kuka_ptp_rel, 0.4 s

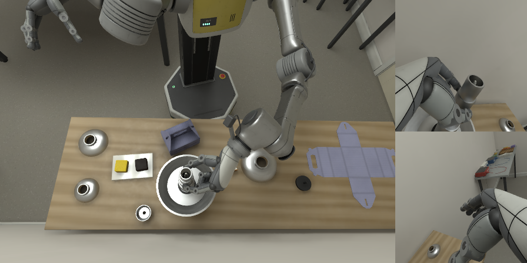R joints 114 35 70 140 -71 -108 -37, 280 -555 371, 81 -4 -58, -5 -100 -1, 104, tips 9 -10 133, 25 112 135, 7 113 135, -11 113 131. L joints 81 7 -38 46 -102 46 -136, 728 -287 266, -22 -80 -55, -97 26 1, 19, tips 15 -26 134, 17 -73 135, 7 -48 68, -11 -46 60. Torso joints 605. Camera 819 -304 845, -34 13 -93, 27 96 4

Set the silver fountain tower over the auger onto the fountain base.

L: PTP_REL {A1 -0.11, A2 -0.01, A3 -0.06, A4 0.06, A5 -0.02, A6 -0.08, A7 -0.01}
L: GRIP(3.9)
